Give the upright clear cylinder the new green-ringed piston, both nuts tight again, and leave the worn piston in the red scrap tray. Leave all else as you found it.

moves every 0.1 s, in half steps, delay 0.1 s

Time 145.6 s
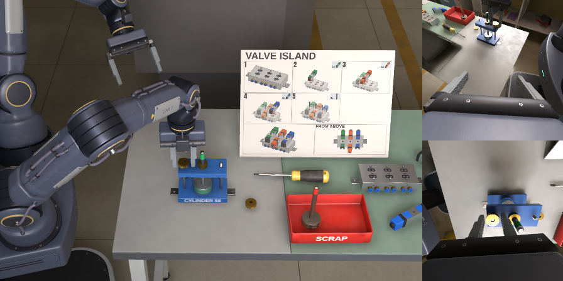C543 R483784533500600500600500506037e448696470 L451767603535565433409506458110e372683617

R498498498500406498500
R500500498500384500500
R500500498500382500500e520524484
R500500498500382500500
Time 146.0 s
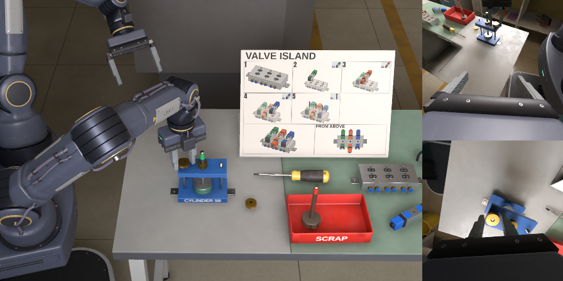C543 R483784533500600500577500564037e451700466 L451767603535565433409506458110e372683617

R498500498500384500500e522528484
R498498500498382500500
R498498500498382500500e522530486
R498498500500380500500
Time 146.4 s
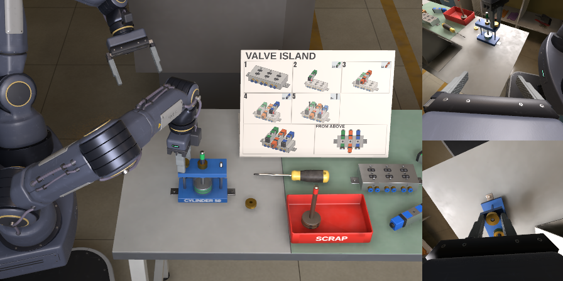C543 R483784533500600500515500599037e454704464 L451767603535565433409506458110e372683617

R498500498500382500500
R498500498500382500500e520532488
R498500498500382500500
R500500500500382500500e522534490
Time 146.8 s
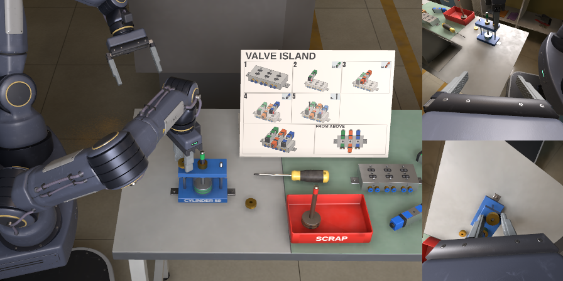C543 R483784533500600500435500576037e457710461 L451767603535565433409506458110e372683617

R498498500500382500500
R498498500500384500500e518534492
R498500498500382498500
R498500498500382498500e518536494
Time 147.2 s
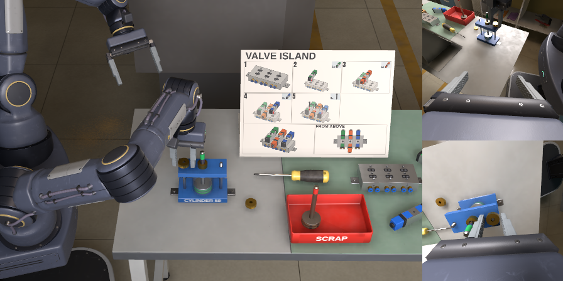C543 R483784533500600500400500492037e462718458 L451767603535565433409506458110e372683617

R498498498498382500500
R498500500498380500500e518534498
R498500500500382500500
R498500500500382500500e514534496
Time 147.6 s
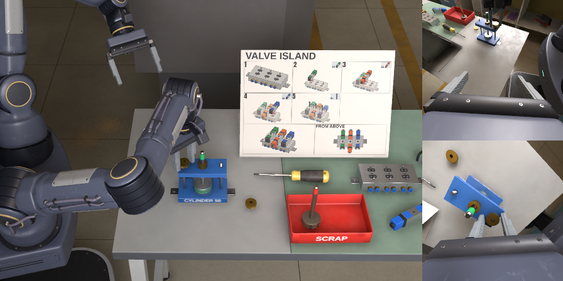C543 R483784533500600500440500420037e465725457 L451767603535565433409506458110e372683617

R500498498500380500500
R498498500500382500500e514534500
R498498500500388500463
R498500498500428500500
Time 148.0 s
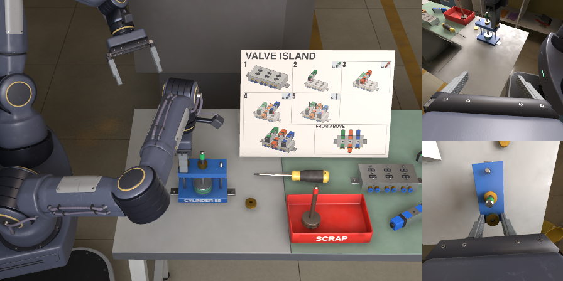C543 R484784533500600500509500400037e467730457 L451767603535565433409506458110e372683617

R498500498500474500500
hold
R498498498500508500500
R498498498500548500500e496490500
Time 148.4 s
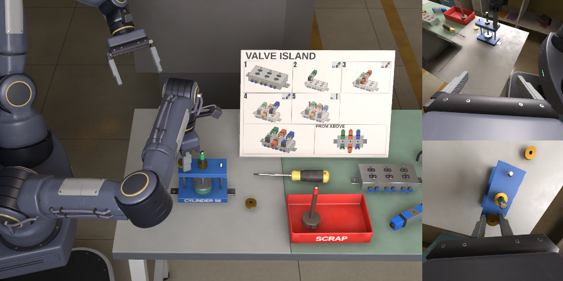C543 R484784533500600500540500409029e468732457 L451767603535565433409506458110e372683617

R498498498500590500500
R498498500500612500500e492478502
R498498500500616500500
R498498500500618500500e488470504
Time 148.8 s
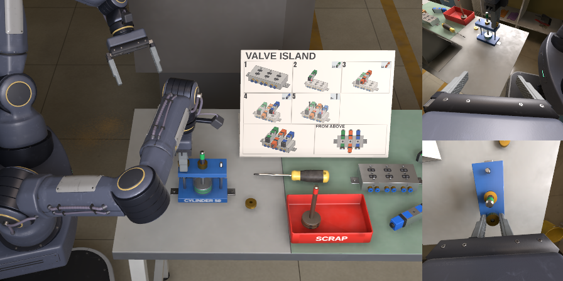C543 R484784533500600500488500401028e467728457 L451767603535565433409506458110e372683617

R498498500500620498500
R498498500500616498500e488472506
R498498500500618500500
R498498500502616500500e488474508
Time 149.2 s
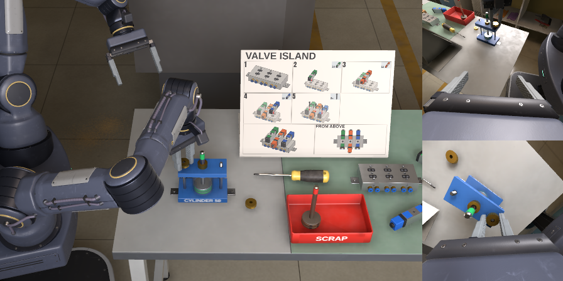C543 R483784533500600500418500443028e464721458 L451767603535565433409506459110e372683617

R498498500500618500500
R498498500500618500500
R498498500500618500500e484470510
R500498500500616500500
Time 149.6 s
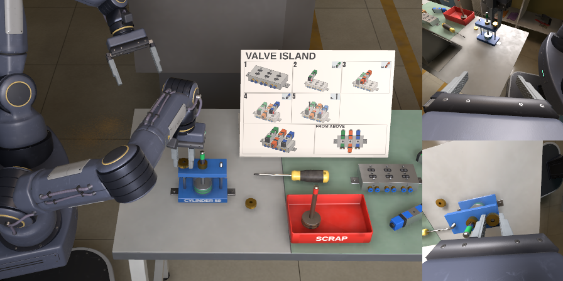C543 R483784533500600500403500524028e460715459 L451767603535565433409506459110e372683617

R500498500500620498500e484474510
R500498500500618498500
R500498500500620498500
R500498500500620498500e482472514
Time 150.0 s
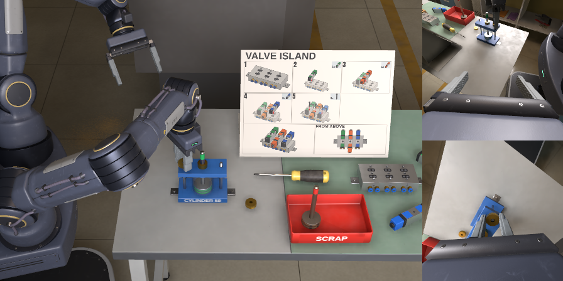C543 R483784533500600500462500592028e456707462 L451767603535565433409506458110e372683617

R500498500500620498500
R500498500500618500500
R500498500500618500500e484476516
R500498500500616498500
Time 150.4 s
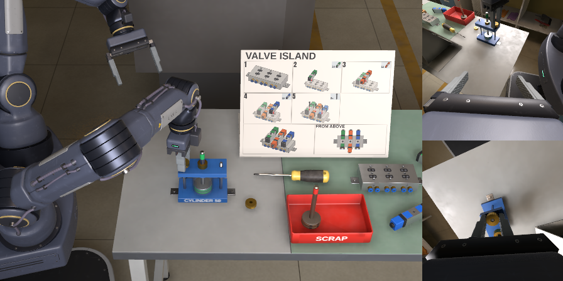C543 R483784533500600500535500594028e453703465 L451767603535565433409506459110e372683617

R500498500500620498500
R500498500500618498500e482480516
R500498500500610498510
R500498500500572498509
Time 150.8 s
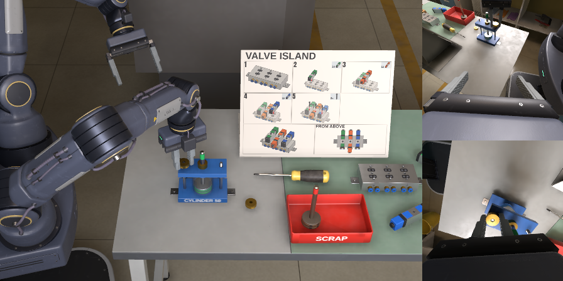C543 R483784533500600500593500537028e449698468 L451767603535565433409506458110e372683617

R500498500500528498500
hold
R498500498
hold
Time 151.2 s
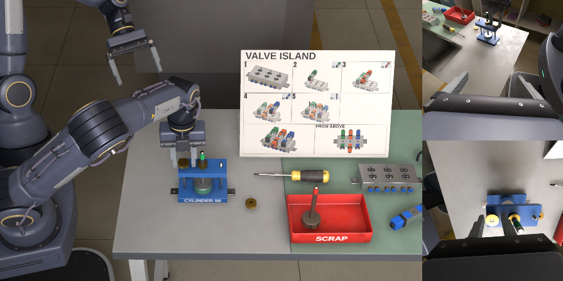C543 R484784533500600500600500505037e448697470 L451767603535565433409506458110e372683617

hold
R498498498
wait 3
R498484498
R498464498502498500500
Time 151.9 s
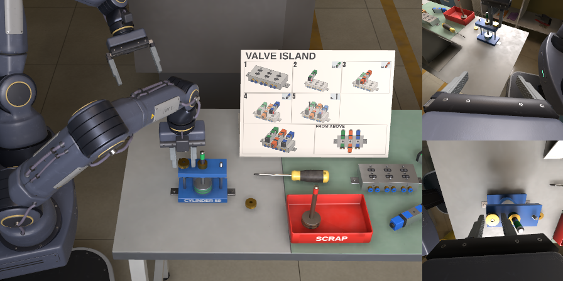C543 R483784533500600500600500506037e447696470 L451767603535565433409506458110e372683617

R502434498502484500500
R510412496500470500507e488490488
R524398492500454500500e496496490
R542398486498446500500e504504496
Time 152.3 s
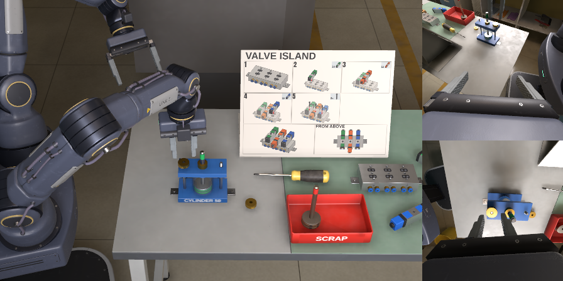C543 R484772533501600500599499516037e444694468 L451767603535565433409506459110e372683617

R562410482498438500500
R578432478500434500500
R590468472500434500500
R596500470498432500500
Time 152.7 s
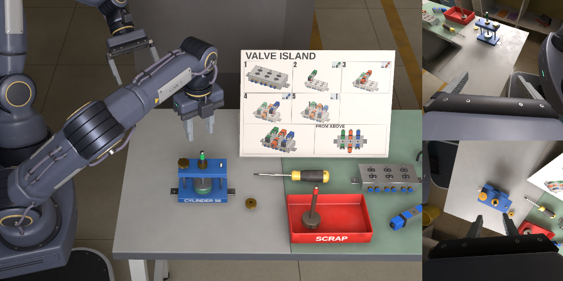C543 R496754530501600500583499556044e447696468 L451767603535565433409506458110e372683617

R596536472498430500500
R588564474500428500500e558566512
R574588478500426500500e554570502
R556598482500430498500e546564498
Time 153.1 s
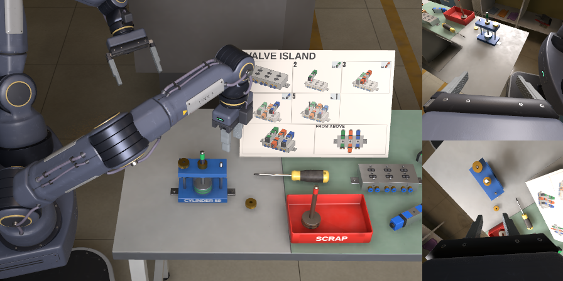C543 R518762524499600500541500591044e461711471 L451767603535565433409506458110e372683617

R542610488500432498500
R530614490500438498500
R518606494500446498500
R508586496500460498500
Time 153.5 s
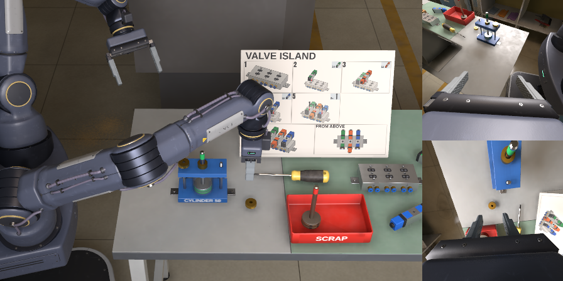C543 R526784521500600500495500600044e467722470 L451767603535565433409506458110e371683617

R502564496500474500500
R498536500500486500500
R498514500e506514498
hold
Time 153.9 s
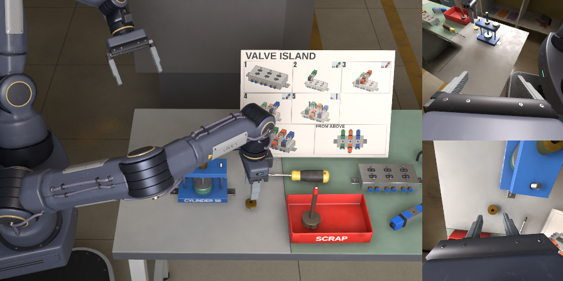C543 R527796521500600500478500597044e469726469 L451767603535565433409506458110e371683617

hold
hold
R498518498
R500536498
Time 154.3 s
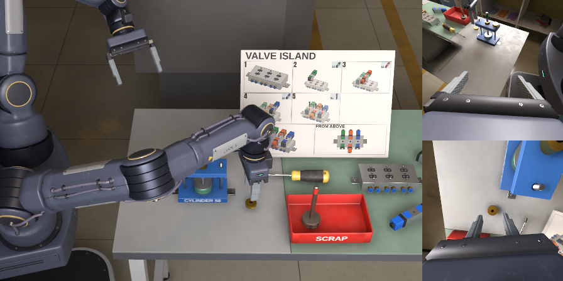C543 R527796521500600500478500598044e469727469 L451767603535565433409506458110e371683617

R500552498
R500552500
R498542500
R498526498
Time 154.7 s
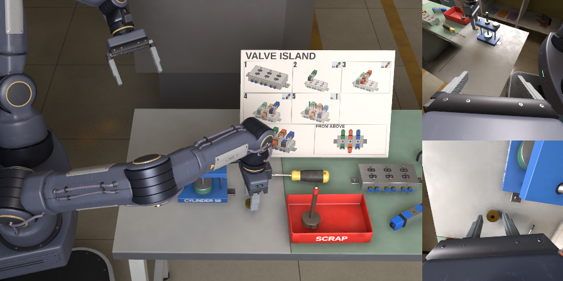C543 R527808521500600500478500598044e471732469 L451767603535565433409506458110e372683617

R498510498
hold
hold
R498498500500500500460
R498498500500500500460
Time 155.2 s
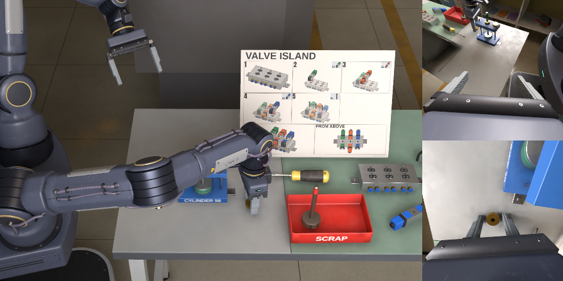C543 R527809521500600500478500598044e471732469 L451767603535565433409506458110e371683617

R498498500500500500460
R498498500500500500464
hold
hold
hold
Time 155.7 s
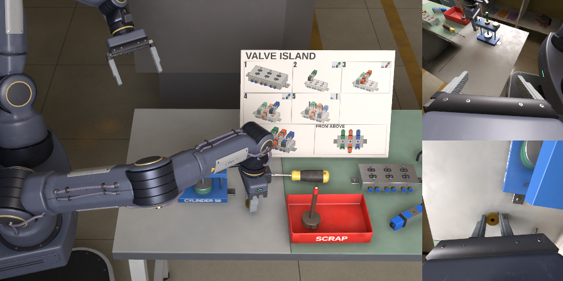C543 R527809521500600500478500598028e471732469 L451767603535565433409506458110e372683617

R498490498
R498478498500494498500
R498460500500464498500e496492494
R496448502500430500500e496494494
R494444500500406500500e498492496
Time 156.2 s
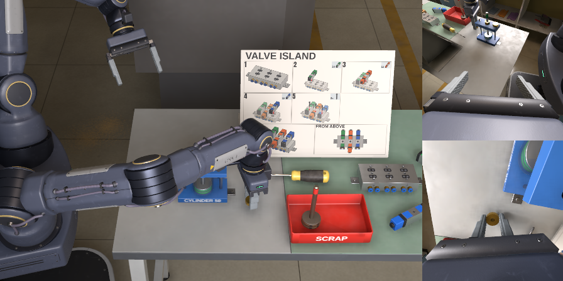C543 R527805521500600500468500595028e471731468 L451767603535565433409506458110e371683617

R492446502500394500500e496490498
R488450506500390500500e496492498
R486454508500390500500e498494500
R484456508498390500500e498494500
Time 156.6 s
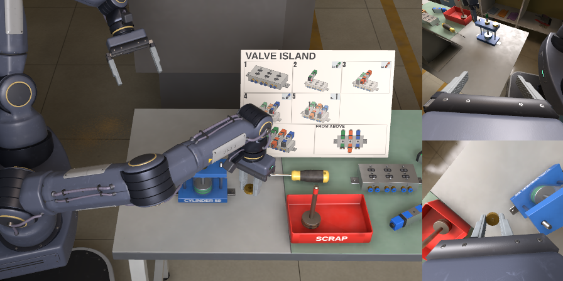C543 R525793522500600500409500541028e469728467 L451767603535565433409506458110e371683617

R482458508498390500500e498494500
R480460510500390500500e498494498
R478464512500388500500e498494500
R474466514500388500500e498496498
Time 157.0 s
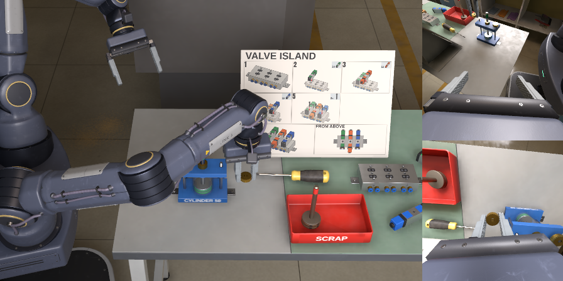C543 R522786524500600500403500474028e469727466 L451767603535565433409506459110e372683617

R470468518500390500500e498498500
R466472518500390500500e498498498
R462476520500390500500e500498500
R458482524500392500500
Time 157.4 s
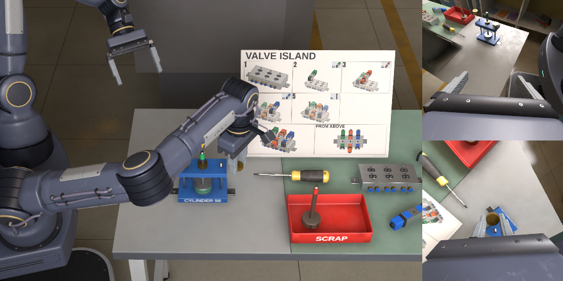C543 R516779528500600500460500408028e468726466 L451767603535565433409506458110e371683617

R456492526500396500500
R464504520500420500500e504512498
R476512512500446502500
R488512504500472502500
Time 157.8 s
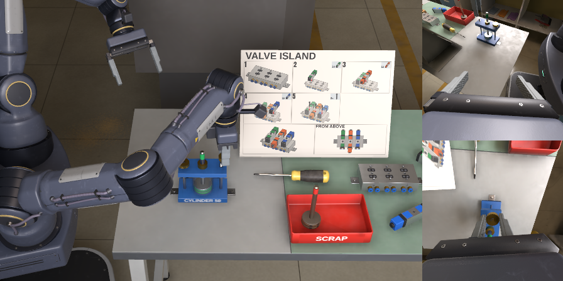C543 R509778532501600500520500402028e468726465 L451767603535565433409506458110e372683617

hold
hold
hold
R498500500
R498504500
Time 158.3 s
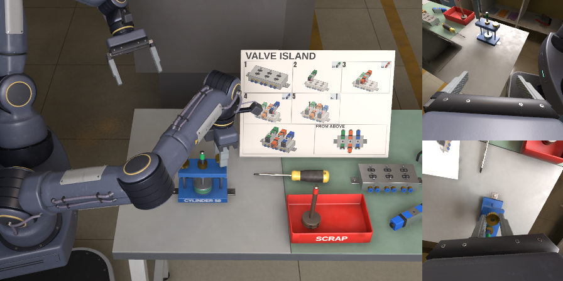C543 R507780533500600500531500405028e469728465 L451767603535565433409506458110e371683617

R498506498
R500508498
R500508498
R498508500
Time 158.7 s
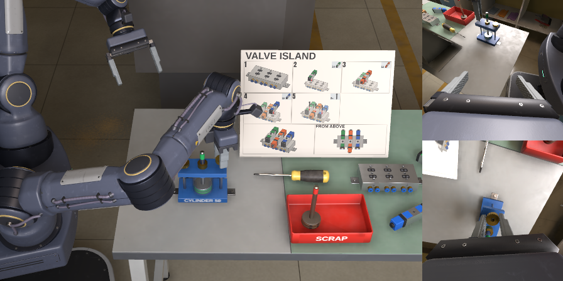C543 R507781533500600500531500405028e469728465 L451767603535565433409506458110e371683617

R498508500
R498508500
R498506498
hold
